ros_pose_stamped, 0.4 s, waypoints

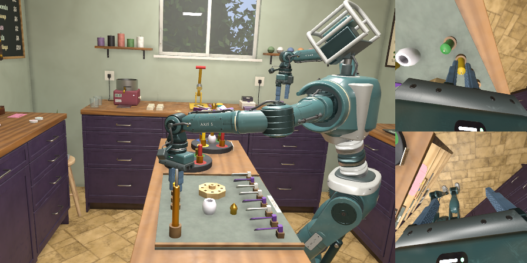R 383 -291 1139, 0 0 -100, 0 -100 0, 110. L 362 610 936, -1 1 -100, 100 -7 -1, 17. Base. Camera -249 1377 1368, 56 -80 -24, -81 -58 4
right_pose: {position: {x: 0.3827, y: -0.2909, z: 1.1394}, orientation: {x: -1.000, y: 0.000, z: 0.000, w: 0.000}}
right_gripper: {position: 0.1100}
left_pose: {position: {x: 0.3620, y: 0.6105, z: 0.9361}, orientation: {x: -0.732, y: -0.681, z: 0.003, w: 0.007}}
left_gripper: {position: 0.0165}
base: {forward: 0.0000, left: 0.0000, turn_left: 0.000}

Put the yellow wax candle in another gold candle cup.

right_pose: {position: {x: 0.3828, y: -0.2908, z: 1.1394}, orientation: {x: -1.000, y: 0.000, z: 0.000, w: 0.000}}
left_pose: {position: {x: 0.3690, y: 0.6014, z: 0.9762}, orientation: {x: -0.732, y: -0.681, z: 0.003, w: 0.007}}
left_gripper: {position: 0.0000}
